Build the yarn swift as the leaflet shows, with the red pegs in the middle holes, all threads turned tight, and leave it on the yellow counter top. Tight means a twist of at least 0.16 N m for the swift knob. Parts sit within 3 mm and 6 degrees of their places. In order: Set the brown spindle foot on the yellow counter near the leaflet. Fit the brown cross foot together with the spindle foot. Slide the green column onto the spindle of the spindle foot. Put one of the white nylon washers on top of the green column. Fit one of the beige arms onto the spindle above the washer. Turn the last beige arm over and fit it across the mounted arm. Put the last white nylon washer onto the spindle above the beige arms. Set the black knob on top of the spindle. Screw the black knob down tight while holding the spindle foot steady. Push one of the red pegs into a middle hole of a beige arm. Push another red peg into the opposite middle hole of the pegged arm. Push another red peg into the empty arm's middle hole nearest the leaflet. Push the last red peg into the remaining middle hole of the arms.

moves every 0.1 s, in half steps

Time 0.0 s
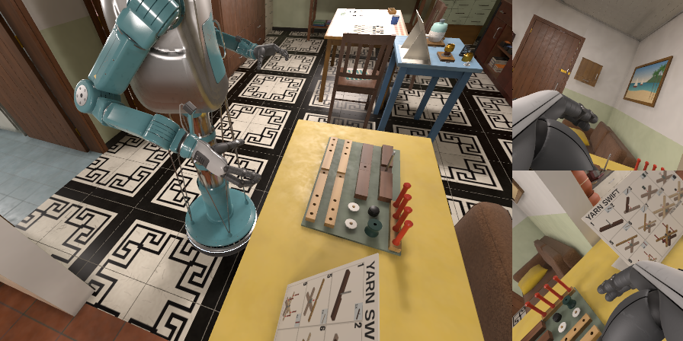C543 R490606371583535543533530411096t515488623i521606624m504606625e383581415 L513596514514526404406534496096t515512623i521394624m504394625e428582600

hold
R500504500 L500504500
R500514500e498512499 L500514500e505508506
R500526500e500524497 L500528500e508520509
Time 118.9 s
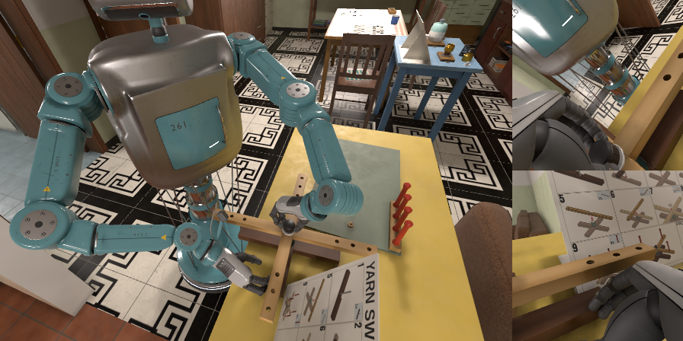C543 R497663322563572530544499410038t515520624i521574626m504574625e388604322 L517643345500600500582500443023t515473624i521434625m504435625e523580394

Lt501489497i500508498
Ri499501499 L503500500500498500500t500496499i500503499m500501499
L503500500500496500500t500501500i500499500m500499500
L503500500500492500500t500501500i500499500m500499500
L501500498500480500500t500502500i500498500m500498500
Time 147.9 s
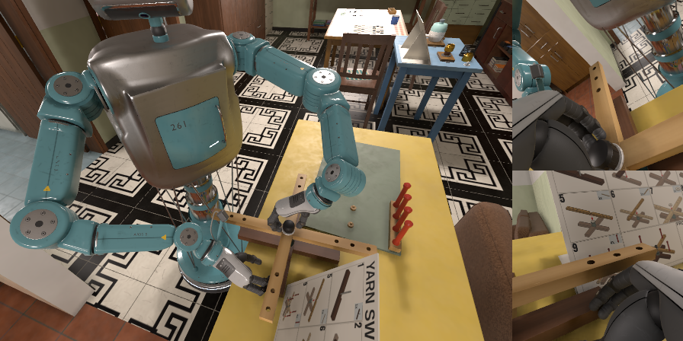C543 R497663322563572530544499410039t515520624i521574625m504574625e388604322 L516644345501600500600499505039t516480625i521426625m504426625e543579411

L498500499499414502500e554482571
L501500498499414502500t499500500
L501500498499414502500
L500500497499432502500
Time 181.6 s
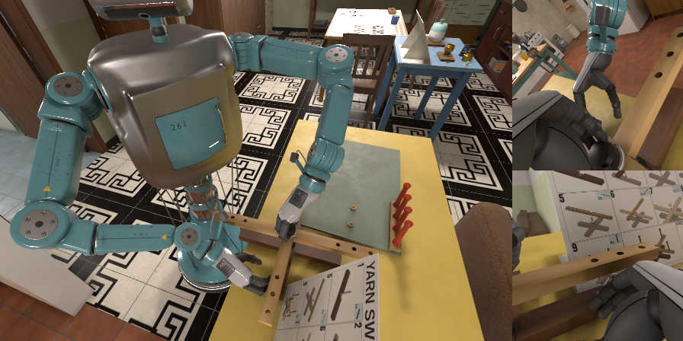C543 R497663322563572530544499410039t515520624i521574625m504574625e388604322 L516644343500600500567500575029t515475624i521432625m504430625e552570423

L500500500500506500500t500502500i500504500m500504500
Ri498496500 L500500500500510500500
L500500500500518500500t500498500i500502500m500502500
L502502501500530500500t501485497i499507498m500502499
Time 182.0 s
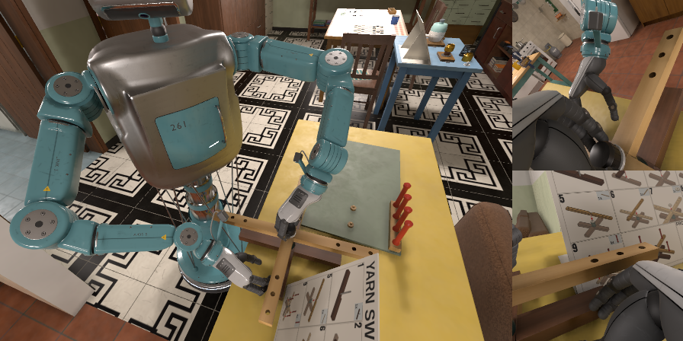C543 R497663322563572530544499410039t515520624i521574626m504574625e388604322 L516644343500600500574500567027t515476624i521433625m504434625e552572423

L502502501500538500500t502474493i499515495m500506498
L500500500502528501500t503470489i499520493m500508497
Lt501474491i499519493
L500500500500502500500m501508497
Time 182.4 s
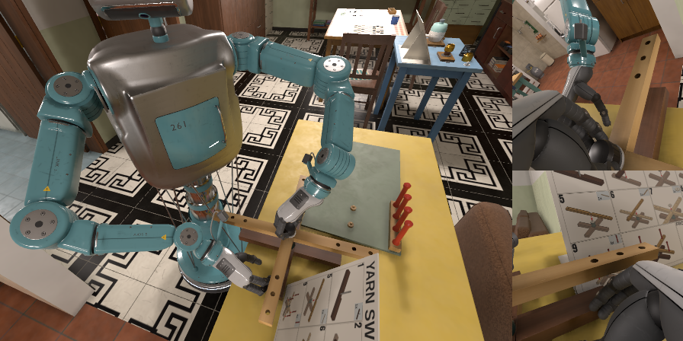C543 R497663322563572530544499410038t515520624i521574626m504574625e388604322 L516644343500600500584500555022t517472624i521434625m503435624e550576420

Ri499497500m501502500 Lt499477492i499518494
L501500498t499479493i500516495m501507498
L501500498500506500500t498482494i500514496m501506498
Ri499497499 L501500498500518500500t498483495m501505498
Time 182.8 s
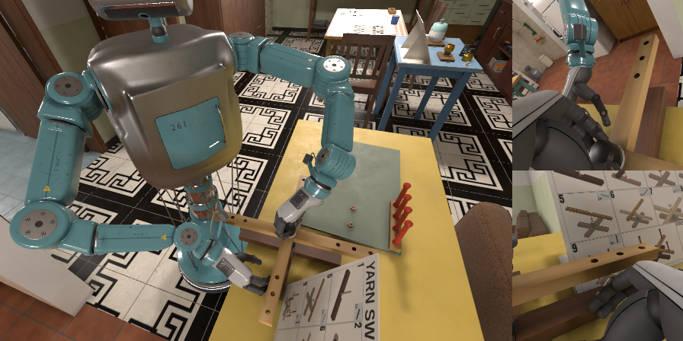C543 R497663322563572530544499410039t515520624i521574626m505574625e388604322 L516644343500600500585500552023t517472624i521434625m504435625e550576420

Rm500501500 L500500500500520500500t497484495i499513496
Lt496485496
Rm499501500 Li500511497m500504499
Ri501500500m499501501
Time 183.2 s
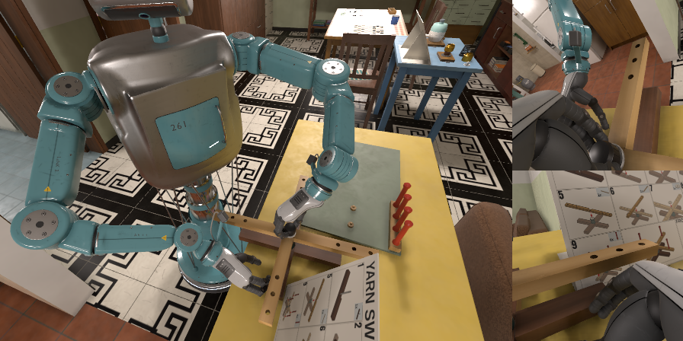C543 R497664323562572530544500410037t515520624i520571625m504574625e388605322 L516644343500600500589500546023t518473624i521435625m504435625e549577419

Ri501502501
Ri501503501 L501500498500504500500
L501502498500512500500t495486496i499510497
Rm500499499 L500502500500520500500i499509497
